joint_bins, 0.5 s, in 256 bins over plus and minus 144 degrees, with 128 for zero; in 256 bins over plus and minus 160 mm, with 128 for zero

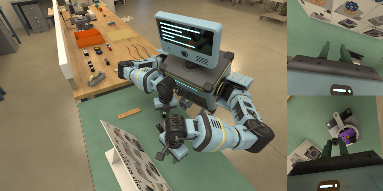R joints 136 8 -82 100 -74 97 -138, 407 35 142, 1 0 -100, -79 62 0, 23. L joints 135 34 -84 80 99 -105 -142, 579 213 164, 0 0 -100, -17 -99 0, 34. Torso joints 334. Base. Camera 860 370 809, -50 -54 -68, -70 71 -5

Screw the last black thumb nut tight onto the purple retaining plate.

126 125 128 128 126 128 119 33 128 128 128 128 128 128 128 80 128 128 128 128
